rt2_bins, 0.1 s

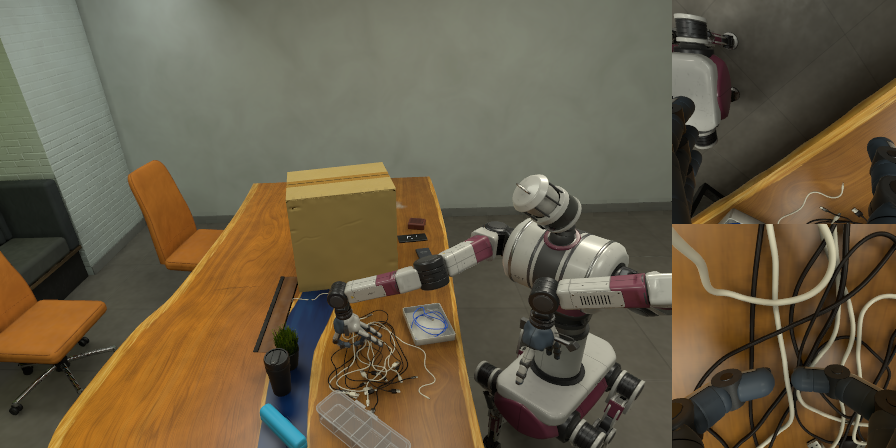R 669 -445 778, -11 9 -99, -76 63 14, 11, tips 0 -16 128, 23 100 131, 0 13 129, -23 100 131. L 482 120 967, -1 0 -100, 100 0 -1, 126, tips 0 76 145, 23 -74 147, 0 -74 147, -23 -74 147. Camera 1423 537 1915, -53 -71 -46, -77 63 -8

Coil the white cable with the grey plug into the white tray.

0 128 128 125 128 128 128 233 128 128 128 128 129 127 128 130 129 128 129 127 128 128 128 128 128 128 0 128 128 128 128 128 128 128 128 128 128 128 128
